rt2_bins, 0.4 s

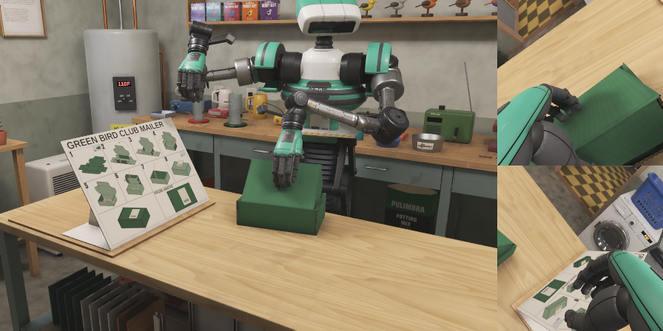R 474 -301 349, -5 -1 -100, 99 16 -5, 29, tips 15 25 125, 21 69 125, 5 69 126, -12 69 122, -27 71 110. L 521 -11 138, -19 -1 -98, -98 -1 19, 79, tips 15 0 125, 21 -93 125, 4 -95 125, -13 -91 122, -27 -91 108. Base. Camera 1714 305 522, -91 -32 -28, -34 94 0

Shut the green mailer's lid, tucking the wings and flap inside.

0 128 128 128 128 128 128 179 128 128 128 128 128 128 128 128 128 128 128 128 128 128 128 124 127 117 128 94 129 94 128 128 128 128 128 128 128 129 128 128 128 128 128 128 128 128 128 128
